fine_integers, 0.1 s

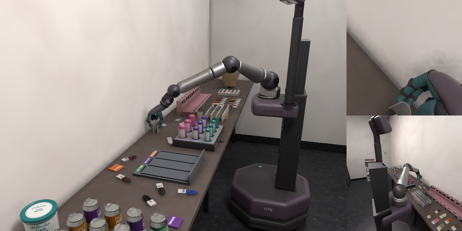R 671 432 45, 0 0 -100, 97 24 0, 24, tips 15 27 124, 24 66 125, 6 67 125, -10 40 63, -21 39 57. Base. Camera 42 1848 642, 32 -89 -33, -94 -33 -3
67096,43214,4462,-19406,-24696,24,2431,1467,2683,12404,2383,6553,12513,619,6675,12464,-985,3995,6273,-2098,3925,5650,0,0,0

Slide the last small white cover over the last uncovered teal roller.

67098,43249,4642,-19297,-24779,46,954,1674,4827,11749,2197,5436,12257,610,5760,12202,-988,4001,6037,-2008,4026,5501,-5,2,0
